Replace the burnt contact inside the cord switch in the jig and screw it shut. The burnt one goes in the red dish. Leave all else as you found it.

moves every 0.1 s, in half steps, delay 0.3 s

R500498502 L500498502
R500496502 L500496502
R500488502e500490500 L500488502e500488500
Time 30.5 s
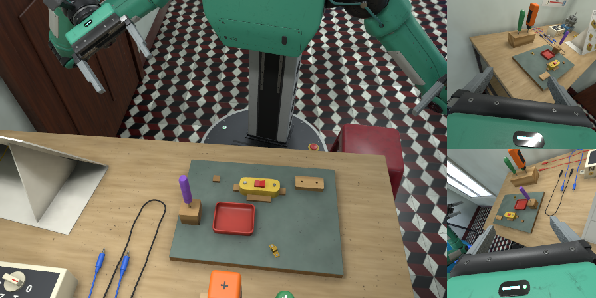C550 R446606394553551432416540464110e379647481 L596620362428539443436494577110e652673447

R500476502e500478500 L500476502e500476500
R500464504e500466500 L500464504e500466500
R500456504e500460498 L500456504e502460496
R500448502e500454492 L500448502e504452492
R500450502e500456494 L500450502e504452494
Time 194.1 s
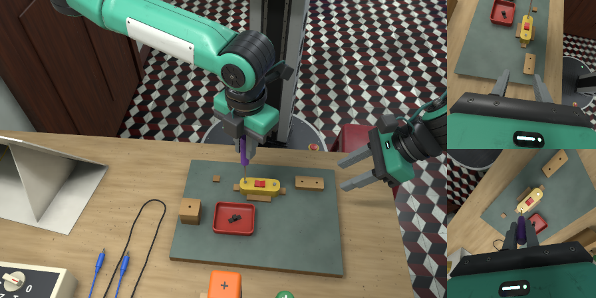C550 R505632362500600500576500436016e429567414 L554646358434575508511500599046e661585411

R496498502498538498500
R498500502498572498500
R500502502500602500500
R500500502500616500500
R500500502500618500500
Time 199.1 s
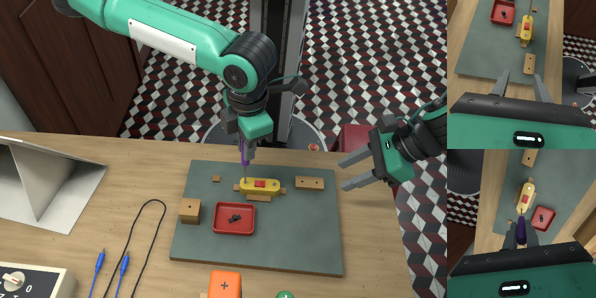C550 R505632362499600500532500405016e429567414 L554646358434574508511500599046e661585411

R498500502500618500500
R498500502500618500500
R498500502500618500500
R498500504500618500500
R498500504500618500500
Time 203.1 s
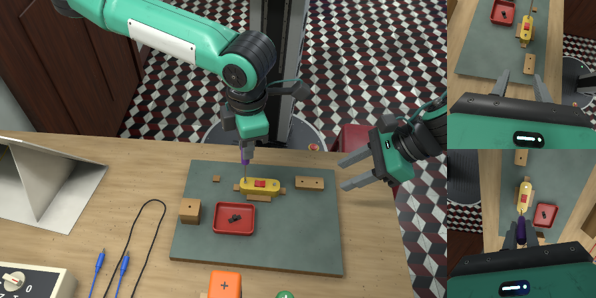C550 R505632362500600500522500403016e429567414 L554646358434575508511500599046e661585411

R496500504500570500500
R498502502500594500500
R500502502500606500500
R498500502500608500500
R498500502500608500500
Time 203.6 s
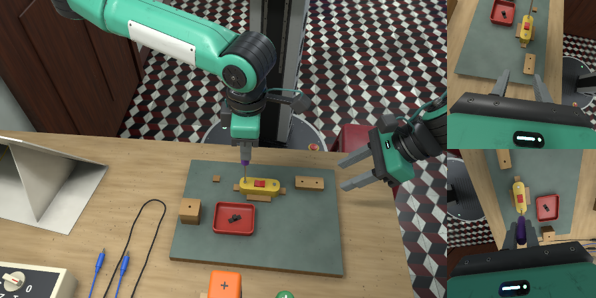C550 R505633362500600500481500402016e429568414 L554646358434575508511500599046e661585411

R498500502500608500500
R498500504500608500500
R498500504500608500500
R498500504500608500500
R498500504502608500500
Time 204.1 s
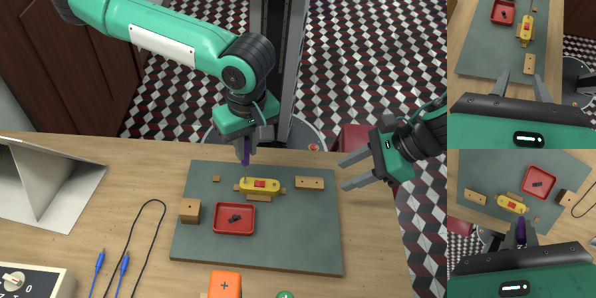C550 R505633362500600500410500456016e429571415 L554646358434575508511500599046e661585411

R498500504502608500500
R500500504502608500500
R500500506500608500500
R500498506500594500500
R500492504502526498500
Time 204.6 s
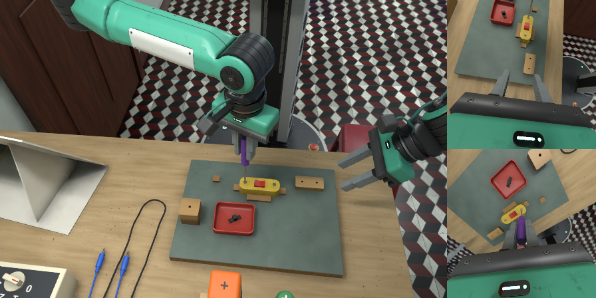C550 R505633362500600500416500554016e429575415 L554646358434574508511500599046e661585411

R500486502502450498500
R500488502500406500500
R498494504498390500500
R498498504500384498500
R498498504500382498500
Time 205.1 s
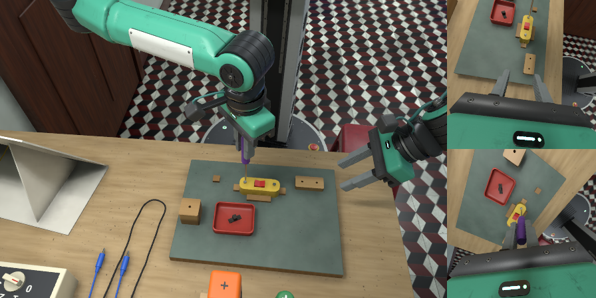C550 R505631362500600501437499577016e429576416 L554646358434575508511500599046e661585411

R498498502500382500500
R498496502498382500500
R500498504500382498500
R498498504500382498500
R498498504500382498500
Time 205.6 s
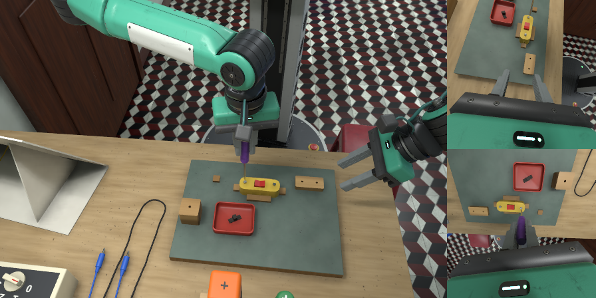C550 R505631362499600501401500489016e429572415 L554646358434575508511500599046e661585411

R498498504500382500500
R500500504500382500500
R500500502500382498500
R500500502500382498500
R498498504500390500500
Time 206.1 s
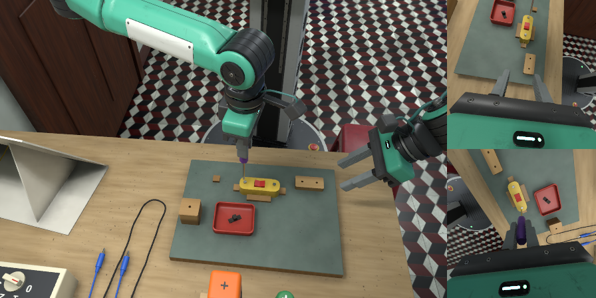C550 R505631363500600500467500406016e428568414 L554646358434575508511500599046e661585411

R498498504500432500500
hold
R498498502500496500500
hold
R500498504
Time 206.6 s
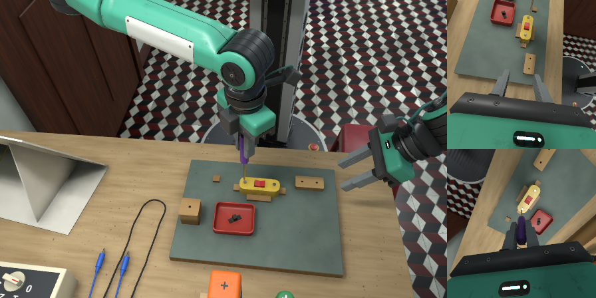C550 R505632363500600500559500419016e428566414 L554646358434575508511500599046e661585411

R500498504498502500500
R500502502498506500500
R500502502500510500500
R500502502500508500500
R502500500
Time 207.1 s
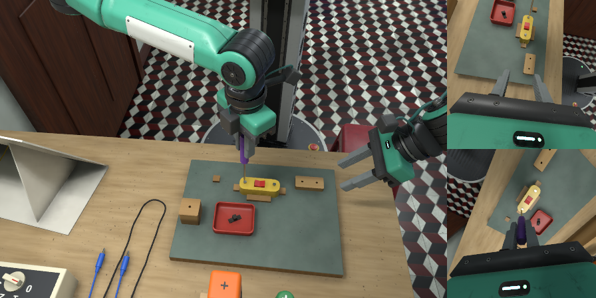C550 R505632363500600500559500419016e428566414 L554646358434574508511500599046e661585411

R502500500
R502500500500504498500
R500500502500520498500
R496500504500540500500
R496500504498574500500
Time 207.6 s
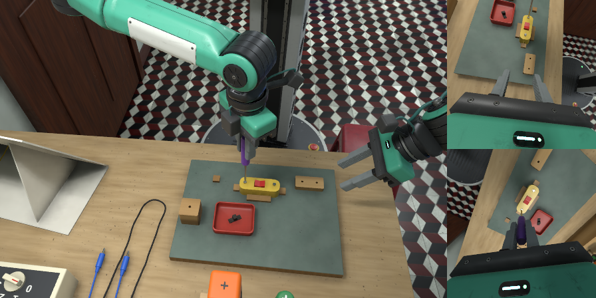C550 R505632362500600500555500417016e429566414 L554646358434575508511500599046e661585411

R498500502500604500500
R498500500500614502500
R498500500500616502500
R498500502500618502500
R496500502500618500500
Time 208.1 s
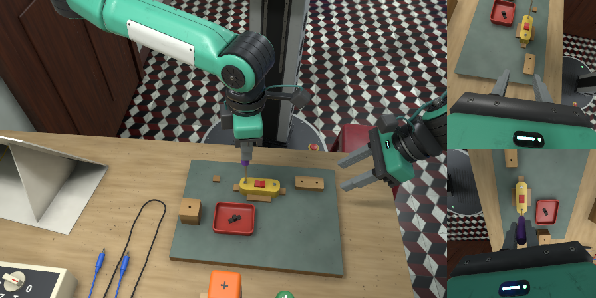C550 R505633362500600500493500400016e428568414 L554646358434575508511500599046e661585411

R496500504500618500500
R496500504502618502500e506522502
R496500504502618502500
R498500504502618500500
R498500506500616500500
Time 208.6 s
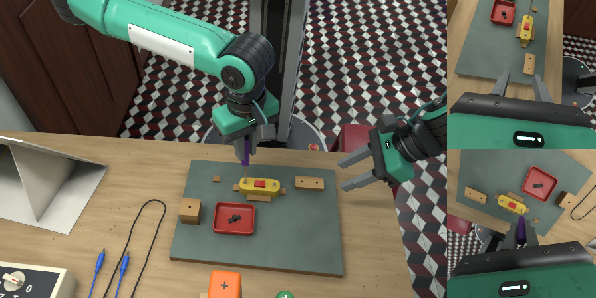C550 R505633362500600499407500462016e429571415 L554646358434575508511500599046e661585411

R498500506500616500500
R498500506502618500500
R500500504502618500500
R500500504502618500500
R500498506502604498500
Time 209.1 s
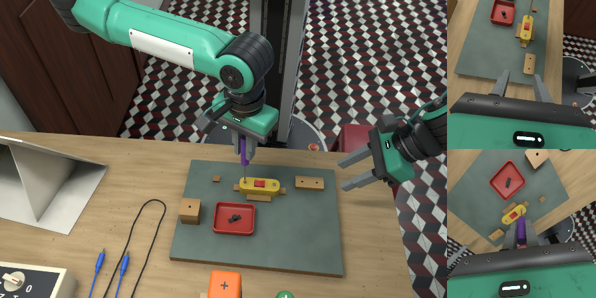C550 R504633362500600499425500567016e429576416 L554646358434575508511500599046e661585411

R500492504502532498500
R500488504502452500500
R500490502500406500500
R500494502498388498500
R498496504500384498500
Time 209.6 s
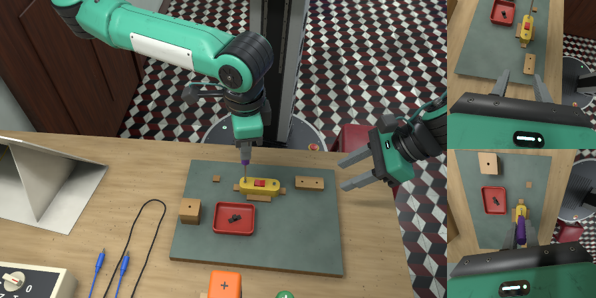C550 R504632362500600501483499599016e429580417 L554646358434575508511500599046e661585411

R496496504500382500500
R498498504498382500500
R500498504498382498500
R498498502500382500500
R498498502500382500500
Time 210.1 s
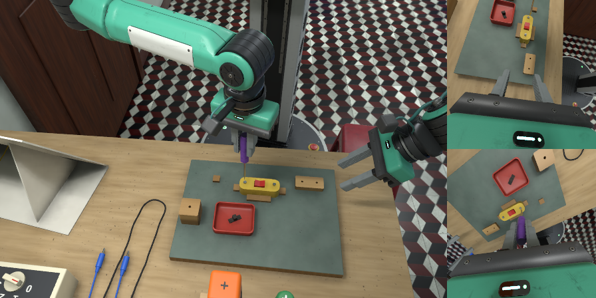C550 R504631362500600501406499533016e429575415 L554646358434575508511500599046e661585411

R500498504500382498500
R500498504500382498500
R500498502500382500500
R500500504500382500500
R498500504500382500500
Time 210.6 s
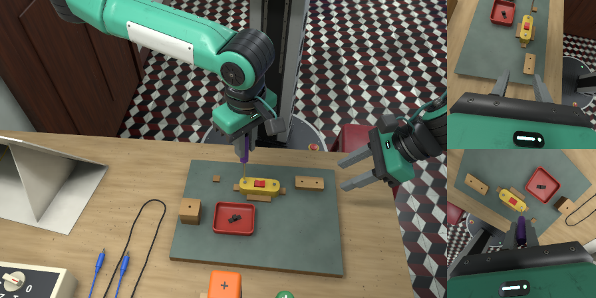C550 R505631363500600500422500438016e428571415 L554646358434574508511500599046e661585411

R498500504500390498500
R500498502500432498500
hold
hold
R498498504500500500500
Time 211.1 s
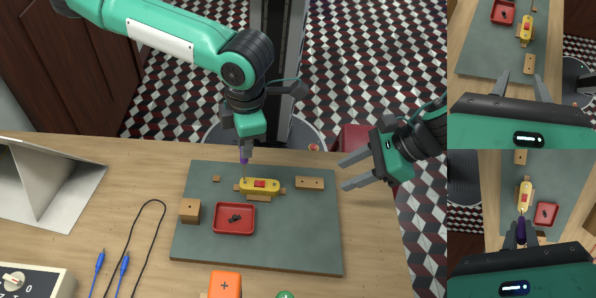C550 R505632363500600500526500403016e428568414 L554646358434575508511500599046e661585411

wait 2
R500500502500506500500
R500502500500510500500
R500502500
R502500500
R502500498
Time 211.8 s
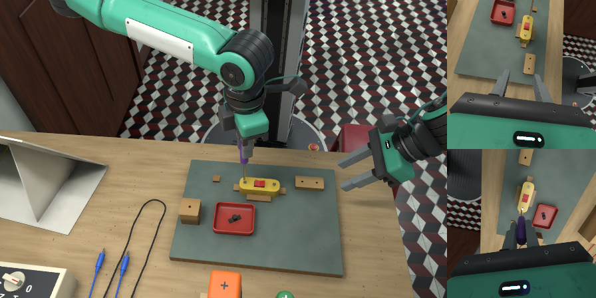C550 R505632363500600500528500404016e428567414 L554646358434575508511500599046e661585411

R502500498498504500500
R500500502498520500500
R498500506500542500500
R496500504500574500500
R496500502500600500500
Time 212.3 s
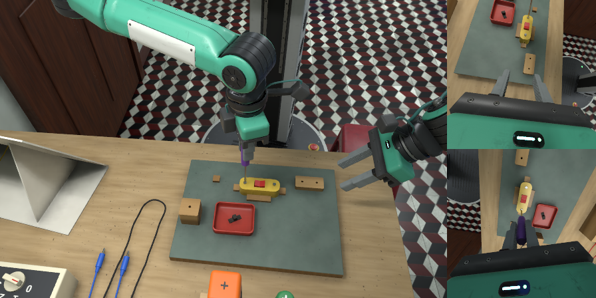C550 R505633362500600500524500403016e429568414 L554646358434575508511500599046e661585411

R498500502500612500500
R498500502500616502500
R498500502500616502500
R496500502500616500500
R496500504500616500500
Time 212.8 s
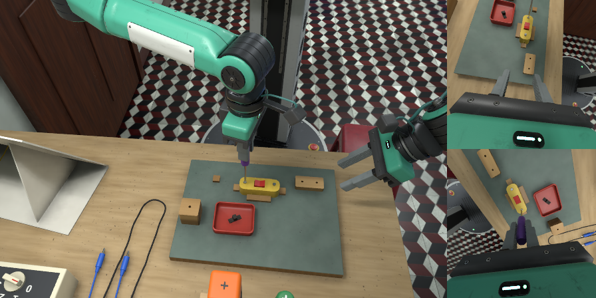C550 R505633362500600500452500412016e429570414 L554646358434575508511500599046e661585411

R496500504502616500500
R498500504502616502500
R498500504502618502500e510526502
R498500506502616500500
R498500506500616500500
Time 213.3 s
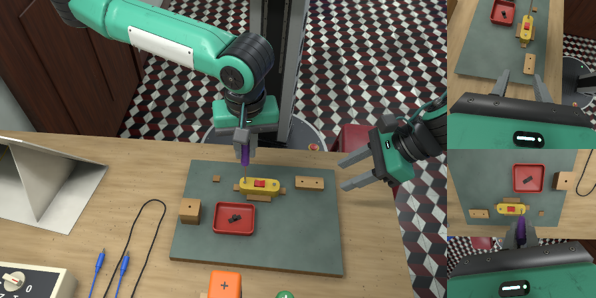C550 R505633362500600500400500503016e428574415 L554646358434575508511500599046e661585411

R498500506502616500500
R500500506502616500500
R500500506502616500500
R500498504502602498500
R500494504502530498500
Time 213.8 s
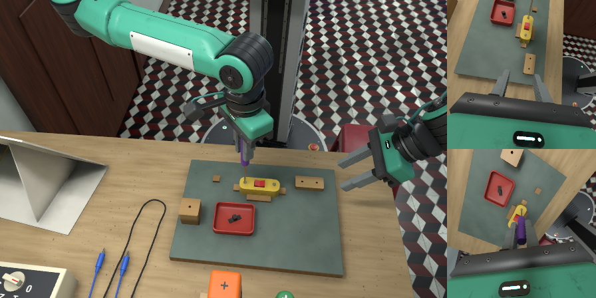C550 R504633362500600499448500586016e429579417 L554646358434575508511500599046e661585411

R500488504500452498500
R500488502500408500500
R498492502500390500500
R498498504500384500500
R498498502500382500500
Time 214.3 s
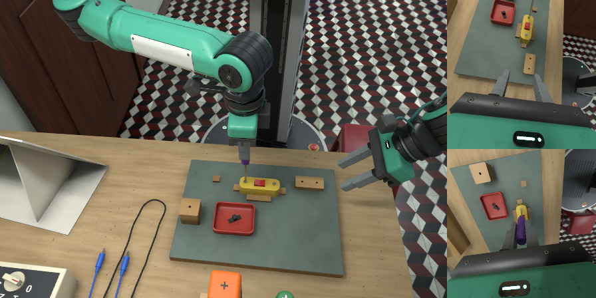C550 R505632362501600500503500600016e429582417 L554646358434575508511500599046e661585411

R500498504500382500500
R500496504498382498500
R500498504500382498500
R498498504500382500500
R498498502500382500500
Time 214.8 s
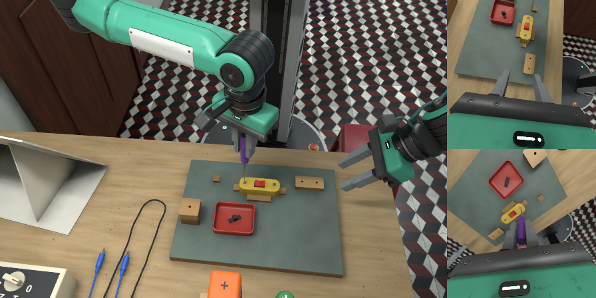C550 R504632362499600501419499558016e429576416 L554646358434575508511500599046e661585411

R500498502500382498500
R500500504500382498500
R498500504500382498500
R500498502500382498500
R500498504500390500500
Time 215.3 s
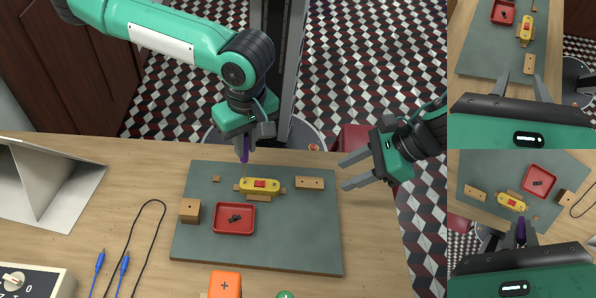C550 R505632363499600500418500443016e428571415 L554646358434575508511500599046e661585411

R500500504500432500500
R498498502500476500500
R498498502
hold
hold
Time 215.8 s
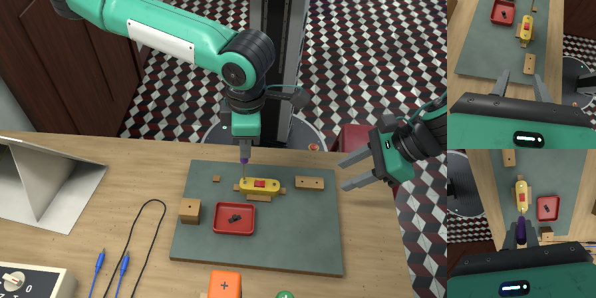C550 R505632363500600500500500400016e428568414 L554646358434574508511500599046e661585411

R500500502498504500500
R500502500498508500500
R500502498500506498500
R502500498
R502500498
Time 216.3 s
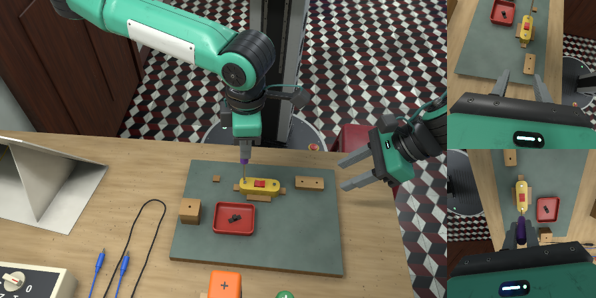C550 R505632363499600500500500400016e428568414 L554646358434575508511500599046e661585411

R500500498498504500500
R498500502498520500500
R498500506500540500500
R498500506500570500500
R498500502500596500500
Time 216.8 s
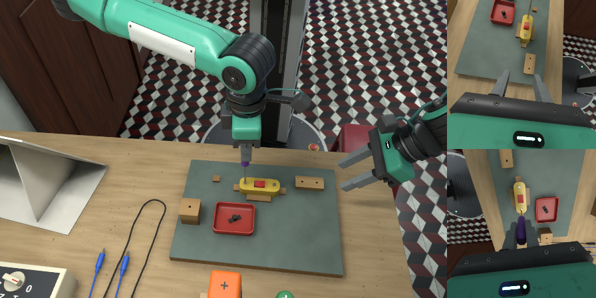C550 R505633362500600500495500400016e429569414 L554646358434575508511500599046e661585411

R498502502500606500500
R498500502500608500500
R498500502500608500500
R496500502500608500500
R496500504500608500500
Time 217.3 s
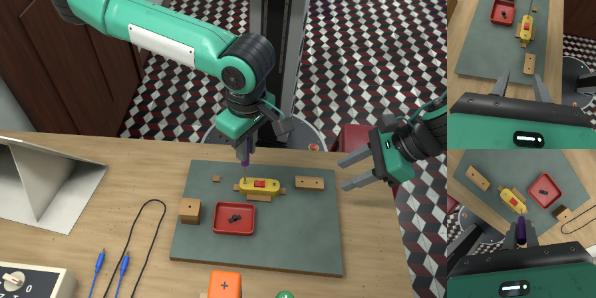C550 R505633362500600500425500433016e429571415 L554646358434575508511500599046e661585411

R498500504500608500500
R498500504502608500500
R498500504502608500500
R498500506502608500500
R498500506500608500500
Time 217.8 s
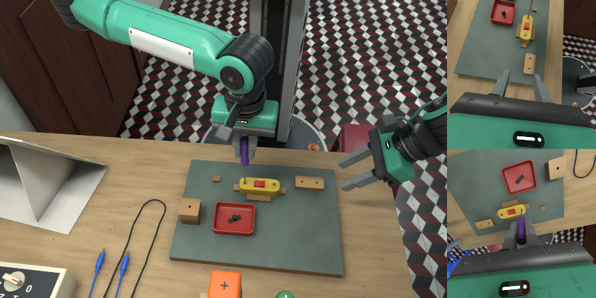C550 R505633362500600499402500520016e429575415 L554646358434575508511500599046e661585411

R498500506500608500500
R498500504502594500500
R498494504502526500500
R498488504502450500500
R498488502500406500500
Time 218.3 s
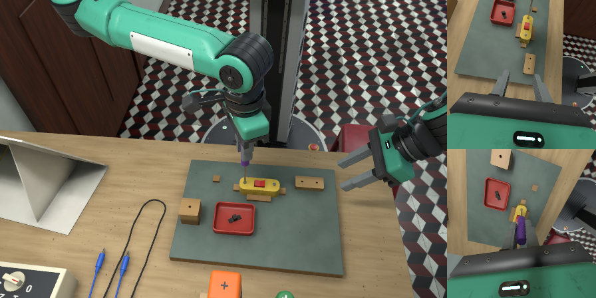C550 R504633362500600499475501597016e429579416 L554646358434575508511500599046e661585411

R500492502500390500500
R500498504500384500500
R498498504500382498500
R498498504500382498500
R498496502498382498500
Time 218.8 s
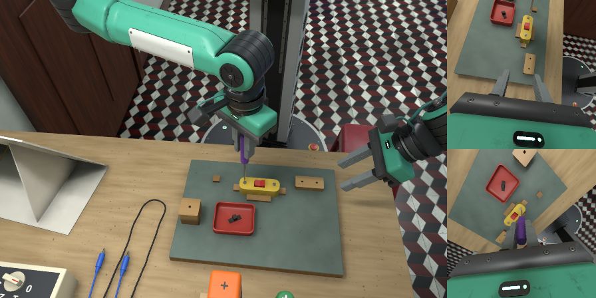C550 R504632362500600501431499572016e429576416 L554646358434575508511500599046e661585411

R500498502498382500500
R500498504500382500500
R500498504500382500500
R498498504500382498500
R498498504500382498500
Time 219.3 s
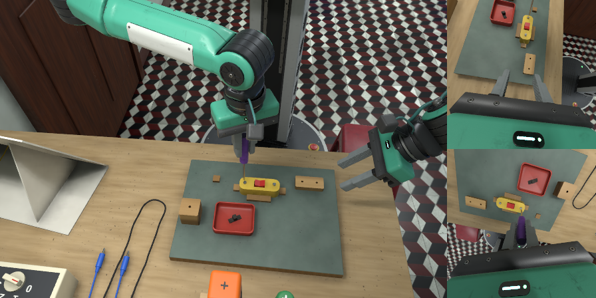C550 R504632362500600500405499469016e428572415 L554646358434575508511500599046e661585411

R498500504500382500500
R500500504500382500500
R500500502500390500500
R500498502500432500500
hold
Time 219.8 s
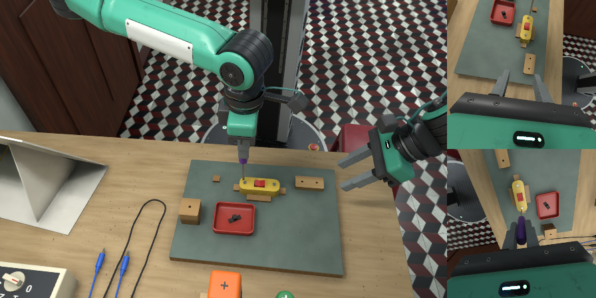C550 R504632363500600500498500400016e428568415 L554646358434575508511500599046e661585411

R498498504500496500500
hold
hold
R500500502500508500500
R500502500500512500500
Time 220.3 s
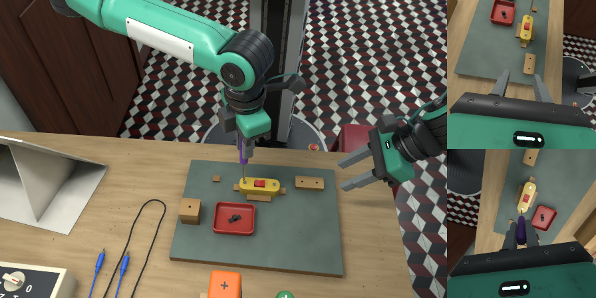C550 R505632363500600500539500408016e428567414 L554646358434575508511500599046e661585411

R502502500500508500500
R502500500
R502500498
R502500498498504498500
R500502502498520498500
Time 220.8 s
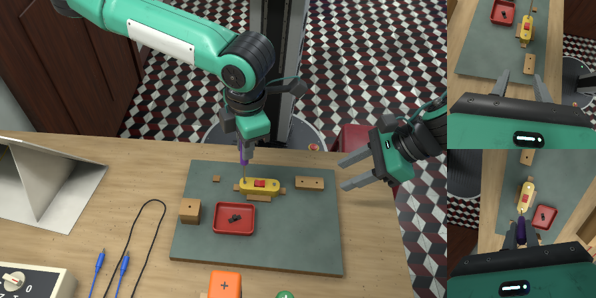C550 R505632362499600500533500406016e429567414 L554646358434575508511500599046e661585411

R496500506500542500500
R496500504500574500500
R498502502500602500500
R498502500500614500500
R498502500500618500500e508522500
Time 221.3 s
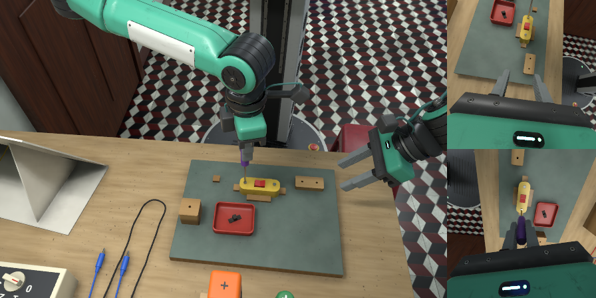C550 R505633362500600500510500401016e429568414 L554646358434575508511500599046e661585411

R498500502500618500500
R498500502498618502500
R498500502500618502500
R498500502500618500500
R496500504498618500500
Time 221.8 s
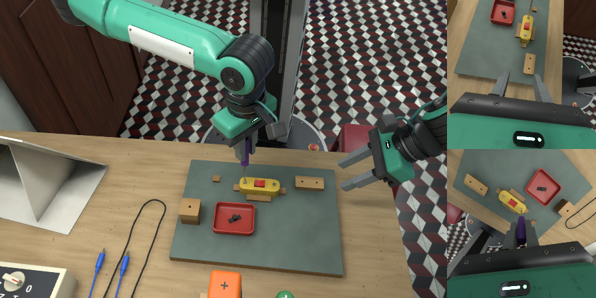C550 R505633362500600500417500445016e429572415 L554646358434575508511500599046e661585411

R496500504500616500500
R498500504500616500500
R498500504500618502500
R498500504500618502500
R498500504502618500500
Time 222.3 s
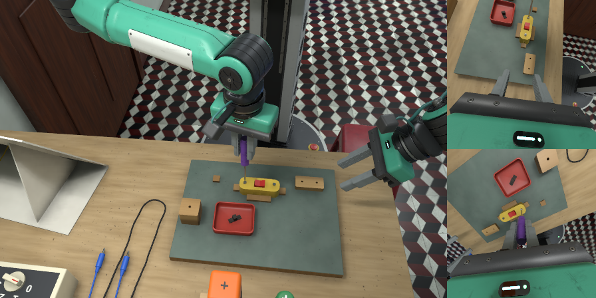C550 R504633362500600500409500541016e429576416 L554646358434575508511500599046e661585411

R498500504502618500500
R498500504500604500500
R498494504500532502500
R498488502500452500500
R500488502500406500500
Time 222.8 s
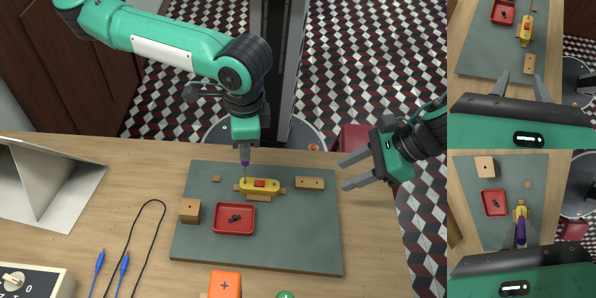C550 R504633362500600500507500600016e429582417 L554646358434575508511500599046e661585411

R500494504500388500500
R500498504500384500500
R498496502500384500500
R498498504500382498500
R500498504500382498500
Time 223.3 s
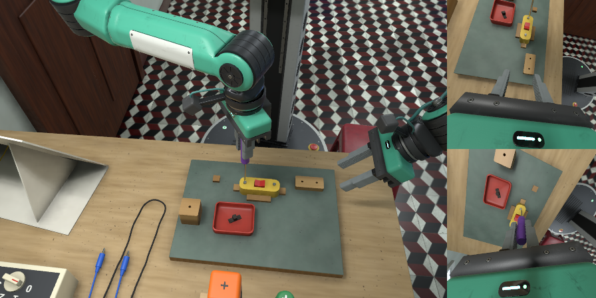C550 R504632362500600500449500586016e429579416 L554646358434575508511500599046e661585411

R500498504500382500500
R500496502498382500500
R500498502500382498500
R498500504500382498500
R498500504500382500500
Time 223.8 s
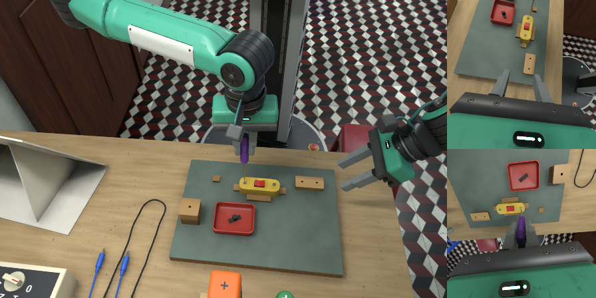C550 R504632362499600500400499492016e429573415 L554646358434575508511500599046e661585411

R500498502500382500500
R500498502500382498500
R500500504500390498500
R498500504500432500500
R498498504500476500500
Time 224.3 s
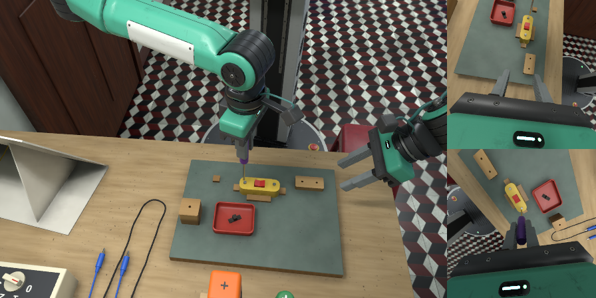C550 R505632362500600500464500407016e428570415 L554646358434575508511500599046e661585411

hold
hold
R500500500500506500500
R502502500500510500500
R502502500498508500500
